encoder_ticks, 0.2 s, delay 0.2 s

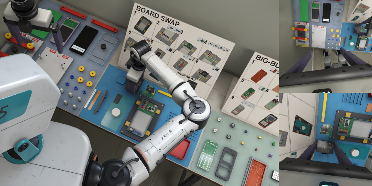R joints 89 42 -97 91 -91 82 -28, 505 -226 884, 0 0 -100, -97 24 0, 75. L joints 131 26 -103 89 126 -97 61, 428 105 1168, 0 0 -100, 0 -100 0, 128. Torso joints 368. Base. Camera -85 -278 2031, 43 2 -90, 20 -98 7
3058,2531,942,3081,1012,2977,1731,75,3539,2338,877,3055,3487,944,2743,128,368,0,0,2048

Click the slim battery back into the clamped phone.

3077,2652,947,3259,1006,2998,1788,72,3539,2338,877,3056,3487,944,2743,128,368,0,0,2048
